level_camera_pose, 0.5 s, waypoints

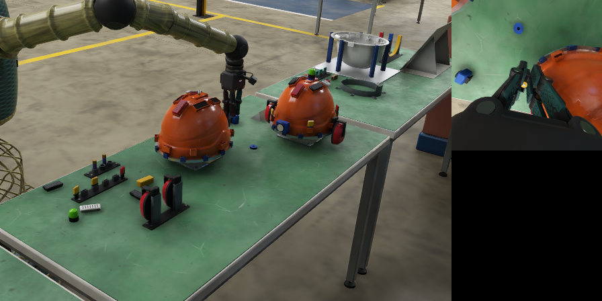R 61 729 1867, -1 100 0, -59 -1 -81, 11. Base. Camera 875, 2 43 90, 100 -5 0
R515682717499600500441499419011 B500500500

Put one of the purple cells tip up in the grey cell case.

R515686717499600500441499419000
